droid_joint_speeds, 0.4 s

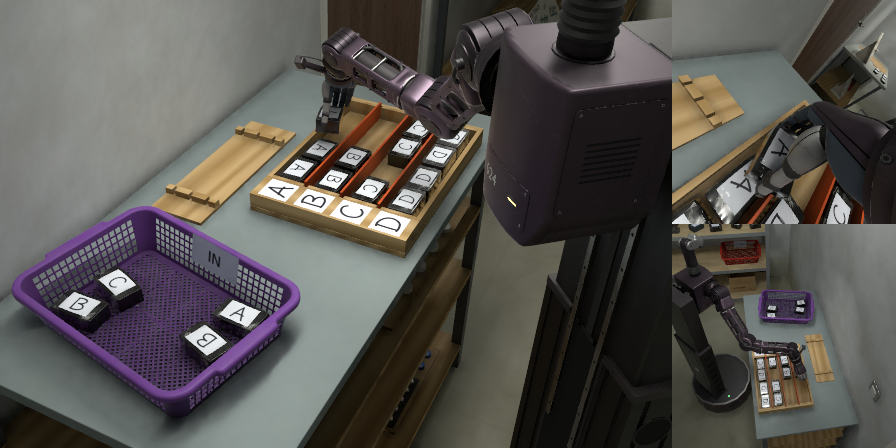R joints -12 42 60 68 11 -75 57, 169 -708 105, 18 5 -98, -36 -92 -11, 78, tips 12 -9 104, 18 82 106, 3 81 105, -11 81 102, -23 79 90. Torso joints 810. Base. Camera 516 708 924, -20 -77 -61, -97 25 1

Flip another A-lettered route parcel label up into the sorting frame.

[0.27, 0.27, -0.02, -0.75, -0.23, 0.13, 0.40, 0.21, 0.000, 0.000, 0.000, 0.000, 0.000, 0.000, 0.000, 0.000, 0.000, 0.000, 0.000, 0.000, 0.000, 0.000, 0.000, 0.000, 0.000, 0.000, 0.000]
